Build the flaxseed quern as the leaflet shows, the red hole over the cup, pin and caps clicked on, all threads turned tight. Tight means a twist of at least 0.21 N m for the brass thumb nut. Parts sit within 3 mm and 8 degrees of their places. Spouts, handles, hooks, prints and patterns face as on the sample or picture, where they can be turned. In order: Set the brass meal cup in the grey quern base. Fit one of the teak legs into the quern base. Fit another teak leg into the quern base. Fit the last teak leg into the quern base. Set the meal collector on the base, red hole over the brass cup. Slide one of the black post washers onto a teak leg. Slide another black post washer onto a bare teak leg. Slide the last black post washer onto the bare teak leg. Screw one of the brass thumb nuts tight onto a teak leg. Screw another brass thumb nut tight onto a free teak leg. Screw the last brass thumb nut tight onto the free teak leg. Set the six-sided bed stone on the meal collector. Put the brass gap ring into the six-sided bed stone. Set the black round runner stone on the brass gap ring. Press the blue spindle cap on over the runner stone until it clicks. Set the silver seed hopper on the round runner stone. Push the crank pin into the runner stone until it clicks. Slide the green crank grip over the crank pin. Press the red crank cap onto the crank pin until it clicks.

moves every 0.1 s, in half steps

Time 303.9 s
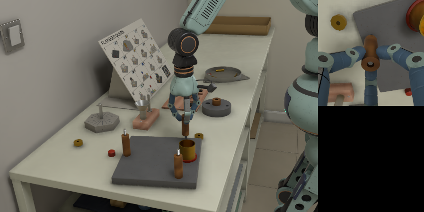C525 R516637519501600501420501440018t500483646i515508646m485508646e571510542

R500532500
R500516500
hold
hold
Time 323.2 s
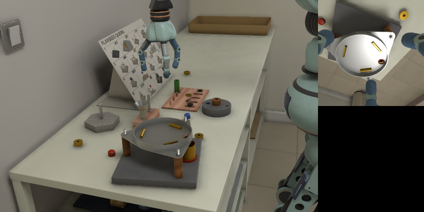C525 R499595529500600498595499468094t500440647i544525647m453527647e578501551

R499532600501514498500t500509500i490494494m510494498
R500542598503514499500t500509500i490494490m510494494
R505552594502516501500t500508500i489494487m511494490
R509558590500516500500t500510498i490494491m511494488
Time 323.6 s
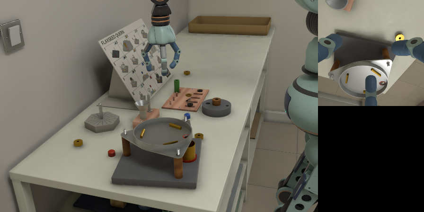C525 R499603548501600499591499459070t500450647i533519640m464520644e576502560

R514560586500516500500t500512492i491495495m510494491
R516564582502516501500t500512489i497498498m509495495
R522568579502518501500t500512488i496498499m502499498
R525570574500518500500t500510492i498499500m503498499
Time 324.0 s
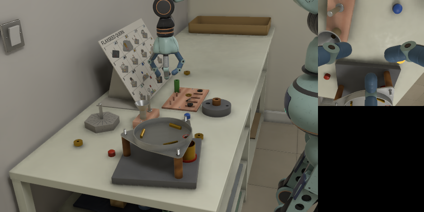C525 R503619569500600498584499446043t500466636i524513632m477514633e574505568

R531572572500518500500t500508496
R534574570500518500500t500504501m501499500
R540572564500520500500t500499502i492496496m508495496
R546574560502520501500t500495502i499500500m501500500
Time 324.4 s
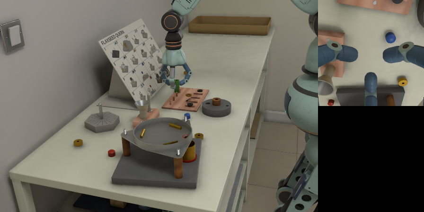C525 R509633583500600497577498436036t500473633i522513633m478513632e570509576

R552574559502520501500t500505497i498499499m502499499
R553572553500520500500t500504498i503502502m497502502
R546558540500516500500
R537542528500510500500
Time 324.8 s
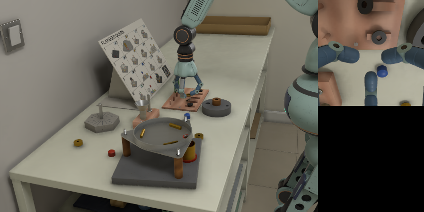C525 R521650596500600497566498425033t500475632i520512632m479512632e568514584

R520520513
hold
R500500500
hold
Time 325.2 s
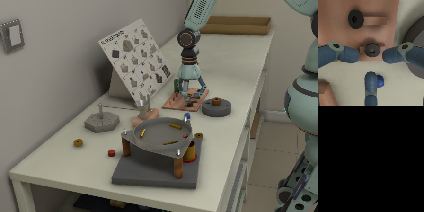C525 R524653597500600497565498424034t500475632i521513633m478512633e568515586

R498504499
R502522497
R505542496
R504538497
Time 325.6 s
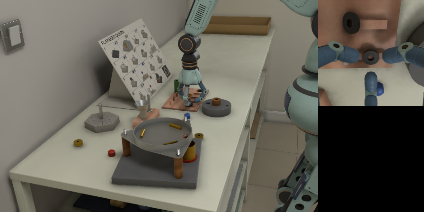C525 R524658597500600497565498424034t500475632i521513633m478512633e566518586

R498520499502500501500
hold
R501502498
hold
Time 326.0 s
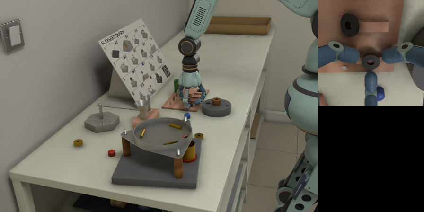C525 R524660597499600498565499424033t500475632i521512632m478512633e565520586

R500502500t500505500i496498501m504498500
hold
Rt500501500m504497500
Rt500499500i496498501m504497500
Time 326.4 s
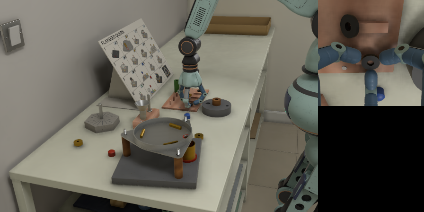C525 R525660597499600498565499424026t500477633i517510632m482510633e565520586

Ri496498501m504497500
Ri496498501m504498500
Rt500502499i500500499m502500499
Rt500505498i498499498m503499497
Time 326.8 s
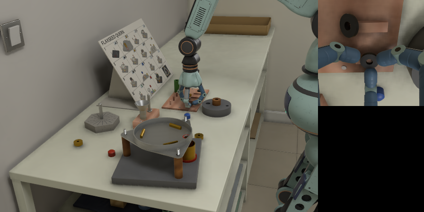C525 R525660597499600498565499424022t500476633i514508632m486508632e565520586

hold
Rt500505498i497498499m503498498
hold
hold
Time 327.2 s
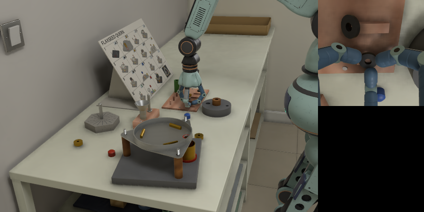C525 R524660597499600498564499424019t500478633i513508631m487507631e565520586

hold
Ri498499499
R501494498
R501480498
R499472497
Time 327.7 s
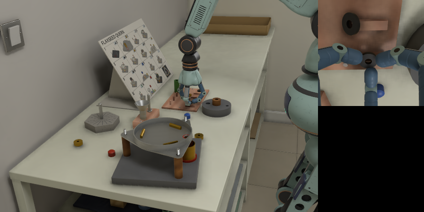C525 R524657597499600498565499424018t500479632i513508631m487508631e565519586

R500476500t500503499m502499499
R500484500
Rt500502500
hold
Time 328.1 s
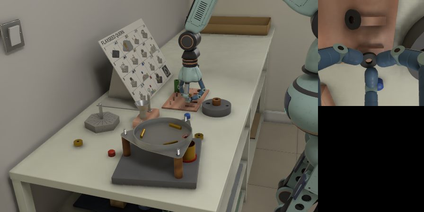C525 R524654597499600498565499424018t500480632i513508631m487508631e567516585

hold
R481488464498510499500
R462474428498522499500
R454470415497530501500
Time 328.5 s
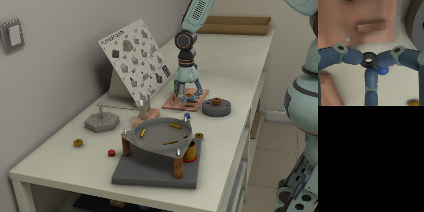C525 R519651587499600497556498417018t500480633i513508631m487508631e567515581

R454470415497534501500
R455470420496534500500i497498498m503498498
R454470422496536500500i496498498m504498498
R453470421495536502500t500503499i496497497
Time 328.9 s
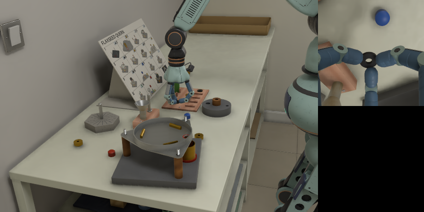C525 R509644569498600495532496405018t500480633i513508632m487508631e566514570

R451470420495536502500
R451470420496536500500
R451472420496536500500
R450472422496536500500
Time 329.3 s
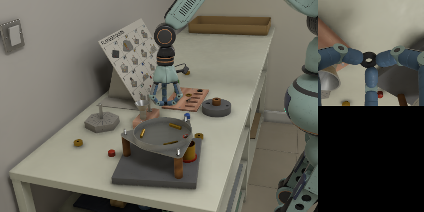C525 R500639553497600494509494401018t500480633i513508632m487508632e564515561

R448472421496536500500i495498497
R448474421494536499500
R448476421494536499500
R447480422494536499500
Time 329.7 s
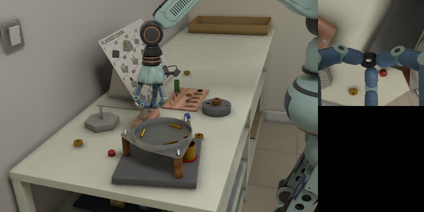C525 R487632534495600491478490403017t500480633i513509632m487508632e561520553

R447482422494536499500
R446486421494536499500
R446490421496536500500
R445496423496536500500m505498497
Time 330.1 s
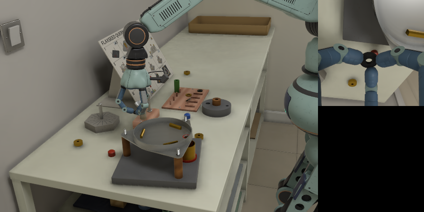C525 R475629516494599490452488413017t500480633i513509632m487508632e557530545

R445500423494534499500
R451508436496526500500
R465512455497516501500
R480508478
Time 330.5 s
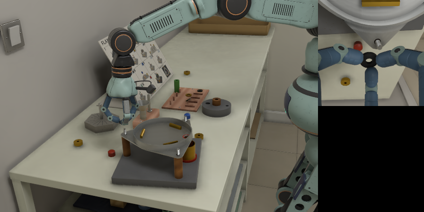C525 R466631504493599488438487423017t500480633i513509632m487508632e552548538

R493502492t500501500m505499497
Ri497498498m504499498
R500500500499500502500
Rm503499498
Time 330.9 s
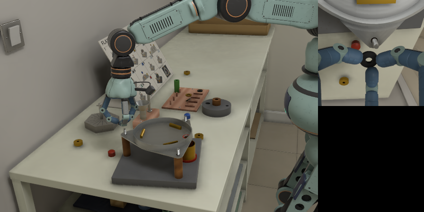C525 R466631504492599488438486423018t500480633i513509632m488508631e552549537

hold
R501500498
R511502488502500492500
R522506478506498485500
